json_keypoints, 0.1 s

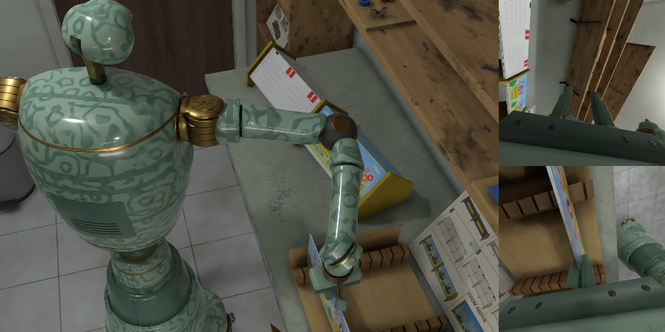R -199 -580 119, 8 2 -100, -40 92 -1, 2. L 380 -49 152, 29 -71 64, -23 60 77, 36. Base. Camera -908 -519 1357, 66 12 -74, 16 -99 -2
{"right": {"points": [-209.0, -582.5, 238.9, -194.5, -590.1, 119.5, -203.4, -569.7, 119.2]}, "left": {"points": [345.4, 36.1, 75.0, 373.9, -32.4, 173.4, 386.9, -65.8, 130.4]}, "base": [0.0, 0.0, 0.000]}

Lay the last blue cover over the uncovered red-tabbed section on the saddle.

{"right": {"points": [-208.9, -582.6, 242.2, -194.8, -589.4, 122.8, -202.8, -571.0, 122.5]}, "left": {"points": [345.6, 36.0, 74.9, 374.2, -32.5, 173.3, 387.2, -65.9, 130.3]}, "base": [0.1, 0.0, 0.000]}
